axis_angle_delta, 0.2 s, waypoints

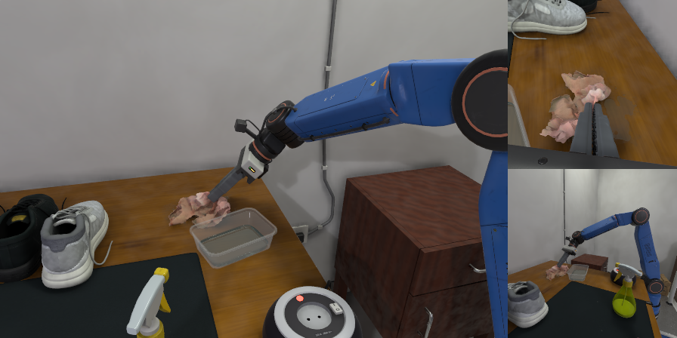R 633 -768 49, 64 -22 -74, -34 -94 -1, 3. Camera 772 84 562, -25 -86 -45, -96 27 1

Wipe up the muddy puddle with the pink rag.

position: -4.1 -0.4 0.0; rotation: 0.44 0.90 -0.04 0.3; gripper: 0.5
